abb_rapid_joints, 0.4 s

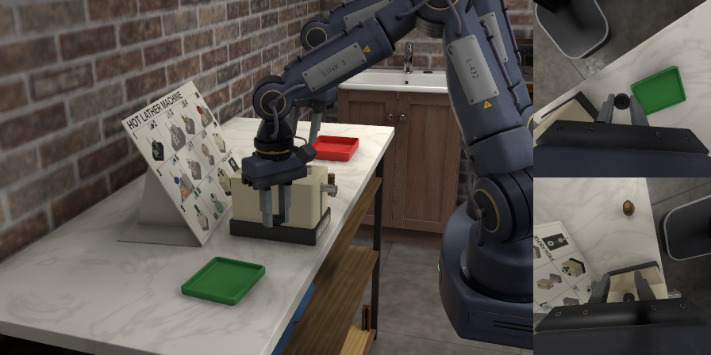R joints -49 32 -41 90 -3 60 116, 501 -119 185, 16 -2 -99, -96 23 -16, 42. L joints -55 49 -71 98 30 62 123, 466 172 111, 0 0 -100, 60 80 0, 26. Torso joints 511. Base. Camera 132 1123 555, 32 -88 -34, -94 -34 -3
T_ROB_R: MoveAbsJ [-48.8,31.9,-40.7,90.0,-2.8,60.3,116.4], vmax, fine, tool0;
T_ROB_R: g_MoveTo 42.2;
T_ROB_L: MoveAbsJ [-55.4,49.4,-70.9,98.2,29.9,62.0,122.9], vmax, fine, tool0;
T_ROB_L: g_MoveTo 25.9;
Set_torso [511.3];
Set_base [0.0,0.0,0.0];

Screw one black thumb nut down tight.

T_ROB_R: MoveAbsJ [-42.8,20.5,-34.8,100.6,-16.2,50.7,76.7], vmax, fine, tool0;
T_ROB_L: MoveAbsJ [-61.5,55.8,-75.6,84.7,34.3,76.3,152.1], vmax, fine, tool0;
T_ROB_L: g_MoveTo 20.0;
Set_base [0.0,0.1,0.0];
